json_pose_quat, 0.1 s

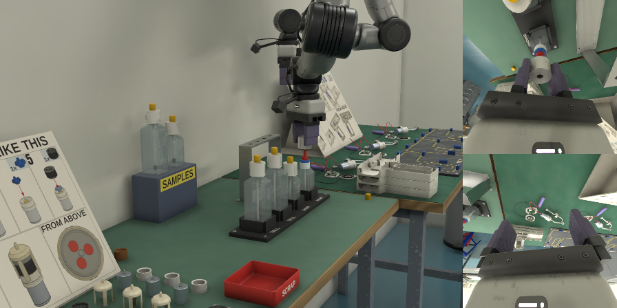R 196 -193 281, 0 0 -100, 0 -100 0, 94. L 127 149 164, 0 0 -100, 64 -77 -1, 33. Base. Camera 65 1759 479, 15 -96 -21, -99 -15 -2
{"right": {"position": [0.196, -0.193, 0.281], "rotation": [0.000, -1.000, 0.000, 0.000], "gripper": 0.094}, "left": {"position": [0.127, 0.149, 0.164], "rotation": [0.003, -0.940, -0.341, 0.000], "gripper": 0.033}, "base": [0.000, 0.000, 0.000]}

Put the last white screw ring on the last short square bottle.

{"right": {"position": [0.196, -0.193, 0.282]}, "left": {"position": [0.126, 0.148, 0.143], "gripper": 0.022}}
